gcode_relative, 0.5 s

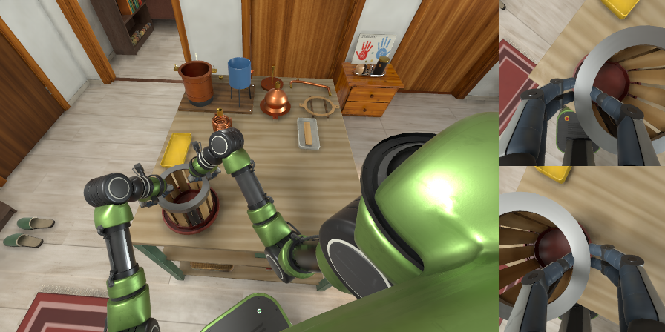R 561 -143 935, 34 -2 -94, -4 -100 1, 13, tips 0 -14 144, 12 16 145, -12 16 145. L 566 22 934, 34 0 -94, -3 -100 -1, 14, tips 0 15 144, 12 -15 146, -12 -15 146. Base. Head -32 53. Camera 98 -40 1593, 51 -32 -80, -53 -85 0

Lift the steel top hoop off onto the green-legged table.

T1 G91 G1 X-5.8 Y-10.5 Z35.5 A0.3 B0.2 C-1.3 S0.0
T2 G91 G1 X-1.6 Y-11.1 Z33.8 A-0.1 B-0.3 C-1.1 S0.3
T2 M100 (thumb) 0.0 1.0 0.3
T2 M100 (index) 0.0 -1.1 1.0
